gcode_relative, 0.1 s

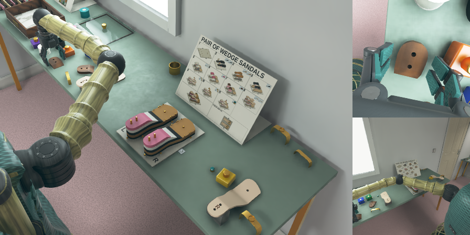R 919 -348 27, 0 -1 -100, 23 -97 1, 77. Base. Camera -757 -280 1138, 65 -29 -70, -41 -91 0

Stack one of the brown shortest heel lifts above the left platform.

G91 G1 X-0.3 Y-0.1 Z-3.0
